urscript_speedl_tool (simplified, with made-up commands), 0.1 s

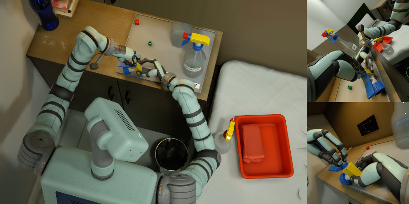R -49 1322 606, -96 29 5, 6 3 100, 18, tips 12 27 103, 20 57 105, 4 58 103. L -74 1275 607, 23 97 -1, -97 23 2, 1, tips 15 -33 104, 18 -45 105, 3 -48 107. Base. Camera 2150, 0 94 34, 100 0 0

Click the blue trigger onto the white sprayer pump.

right: speedl(in_tool([0.000, 0.000, 0.000, 0.00, 0.00, 0.00]), a=5)
right: rq_move(247)
right: set_thumb([0.000, 0.000, 0.000])
right: set_index([0.000, 0.000, 0.000])
right: set_middle([0.000, 0.000, 0.000])
left: speedl(in_tool([0.003, 0.001, -0.002, 0.00, 0.00, 0.00]), a=5)
left: rq_move(255)
left: set_thumb([0.003, 0.009, -0.006])
left: set_index([0.002, -0.028, 0.003])
left: set_middle([0.007, -0.015, -0.002])
set_base([0.000, 0.000, 0.00])
